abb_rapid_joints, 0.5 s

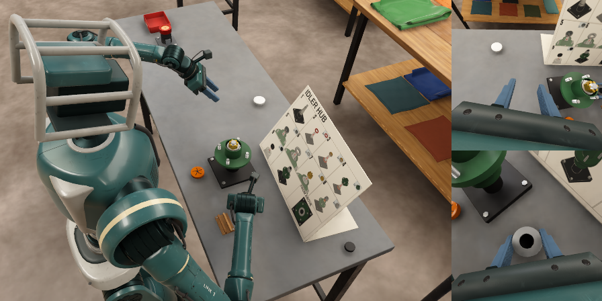R joints 22 36 -49 116 -140 65 2, 409 -67 24, 34 46 -82, 81 -59 0, 50. L joints 61 77 -67 119 -110 50 19, 488 287 191, 57 -28 -77, -44 -90 0, 44. Torso joints 471. Base. Camera -2 -623 1108, 33 55 -77, 87 -49 1
T_ROB_R: MoveAbsJ [21.7,36.2,-49.3,115.9,-140.4,65.1,1.6], vmax, fine, tool0;
T_ROB_R: g_MoveTo 50.2;
T_ROB_L: MoveAbsJ [61.2,77.3,-66.8,119.3,-109.8,50.3,19.3], vmax, fine, tool0;
T_ROB_L: g_MoveTo 44.3;
Set_torso [470.5];
Set_base [0.0,0.0,0.0];

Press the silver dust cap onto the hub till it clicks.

T_ROB_R: MoveAbsJ [23.3,36.2,-48.6,118.3,-139.4,68.1,2.8], vmax, fine, tool0;
T_ROB_R: g_MoveTo 40.4;
Set_base [-0.1,0.1,0.0];
